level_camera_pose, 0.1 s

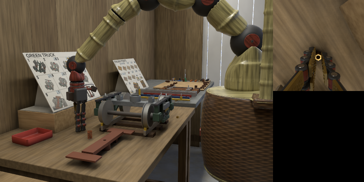R -262 340 1125, 0 100 0, -62 0 78, 11. Base. Camera 364, 0 16 99, 100 1 0
R435585531500600500438500578011 B500500500

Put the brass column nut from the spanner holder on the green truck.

R434581531500600500438500578007
